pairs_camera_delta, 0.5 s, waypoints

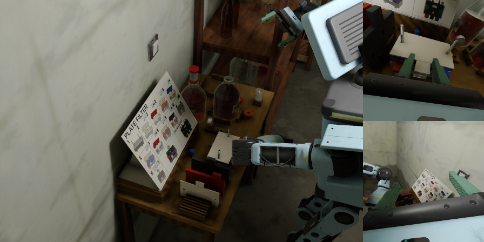R 350 -345 1711, -81 47 -37, -56 -81 20, 110. L 248 120 1926, -85 5 52, 36 -67 65, 40. Base. Camera 1544, 0 -71 -71

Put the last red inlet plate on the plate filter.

R: position x=+0 y=+0 z=+0 | L: position x=-19 y=+5 z=-40 rotation rx=+6.0 ry=+2.3 rz=-17.9 grip=+12
